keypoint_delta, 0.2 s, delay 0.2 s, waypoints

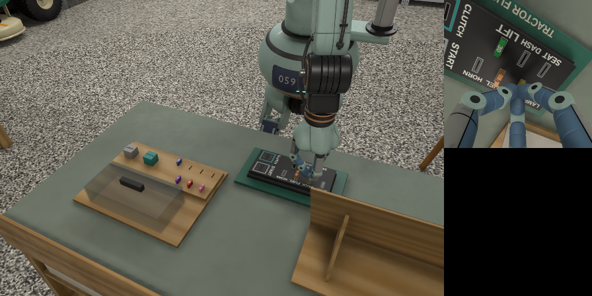R 183 542 543, 1 100 0, 90 -1 -44, 0, tips 0 -8 147, 6 3 146, -7 3 146. Base. Camera 1354, -2 65 76, 100 4 0

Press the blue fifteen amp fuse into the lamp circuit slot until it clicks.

R478477506495500502503500498t500495499i505503500m495502500 B500500500
